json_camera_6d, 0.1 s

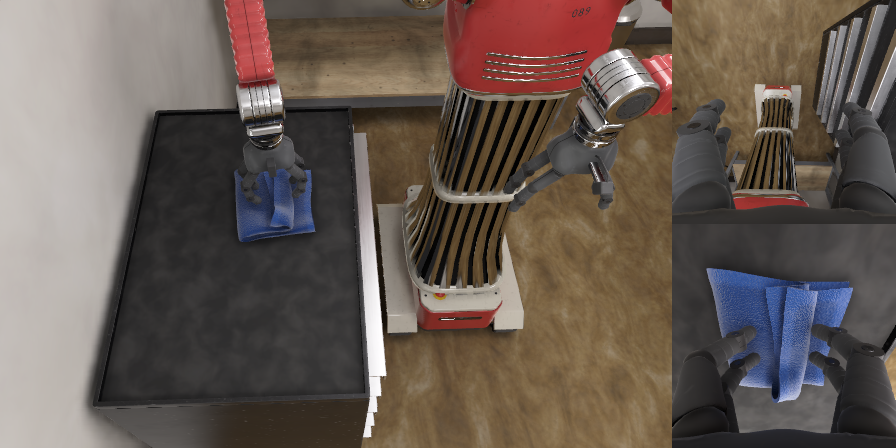R -124 -72 1081, 0 55 84, 98 -16 10, 61, tips 18 -38 146, 18 39 146, -18 39 146, -18 -38 146. L 367 -48 887, 0 55 84, -100 3 -1, 126, tips 18 74 147, 18 -74 147, -18 -74 147, -18 74 147. Camera 908, 0 -55 -84
{"right": {"position": [-0.124, -0.072, 1.081], "rotation": [-0.195, -0.822, 0.535, 0.981, -0.165, 0.104], "gripper": 0.061, "thumb": [0.018, -0.038, 0.146], "index": [0.018, 0.039, 0.146], "middle": [-0.018, 0.039, 0.146], "ring": [-0.018, -0.038, 0.146]}, "left": {"position": [0.367, -0.048, 0.887], "rotation": [0.030, 0.836, -0.547, -1.000, 0.028, -0.013], "gripper": 0.126, "thumb": [0.018, 0.074, 0.147], "index": [0.018, -0.074, 0.147], "middle": [-0.018, -0.074, 0.147], "ring": [-0.018, 0.074, 0.147]}}

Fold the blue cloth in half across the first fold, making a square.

{"right": {"position": [-0.122, -0.072, 1.081], "rotation": [-0.195, -0.822, 0.535, 0.981, -0.165, 0.104], "gripper": 0.060, "thumb": [0.018, -0.038, 0.146], "index": [0.018, 0.038, 0.146], "middle": [-0.018, 0.039, 0.147], "ring": [-0.018, -0.038, 0.147]}, "left": {"position": [0.367, -0.048, 0.887], "rotation": [0.030, 0.836, -0.548, -1.000, 0.028, -0.013], "gripper": 0.126, "thumb": [0.018, 0.074, 0.147], "index": [0.018, -0.074, 0.147], "middle": [-0.018, -0.074, 0.147], "ring": [-0.018, 0.074, 0.147]}}
